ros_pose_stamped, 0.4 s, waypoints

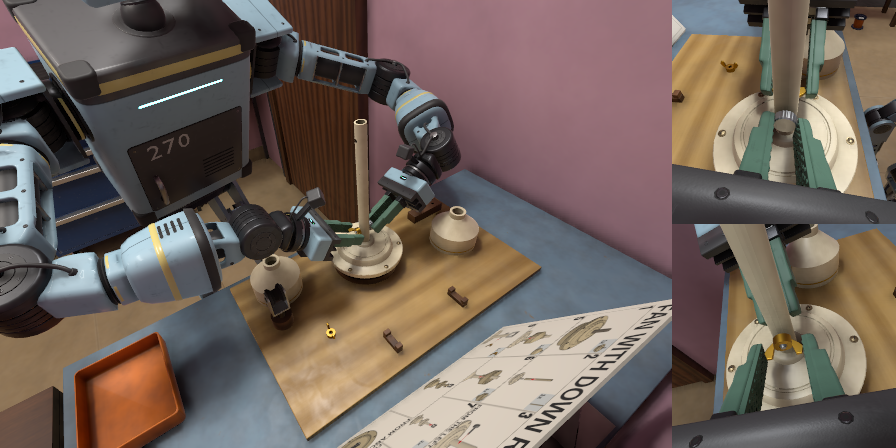R 491 112 108, 19 85 -50, 97 -23 -1, 32. L 504 166 107, -11 -88 -47, -95 23 -19, 19. Base. Camera 854 -230 575, -58 48 -66, 69 72 -7
right_pose: {position: {x: 0.4911, y: 0.1119, z: 0.1075}, orientation: {x: -0.679, y: -0.535, z: -0.390, w: 0.316}}
right_gripper: {position: 0.0324}
left_pose: {position: {x: 0.5036, y: 0.1658, z: 0.1067}, orientation: {x: 0.491, y: -0.703, z: 0.381, w: 0.347}}
left_gripper: {position: 0.0187}
base: {forward: 0.0000, left: 0.0000, turn_left: 0.000}

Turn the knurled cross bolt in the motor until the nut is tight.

right_pose: {position: {x: 0.4919, y: 0.1112, z: 0.1057}, orientation: {x: -0.714, y: -0.481, z: -0.326, w: 0.391}}
right_gripper: {position: 0.0001}
left_pose: {position: {x: 0.5046, y: 0.1667, z: 0.1065}, orientation: {x: 0.382, y: -0.741, z: 0.507, w: 0.218}}
left_gripper: {position: 0.0337}
base: {forward: 0.0000, left: 0.0002, turn_left: 0.000}
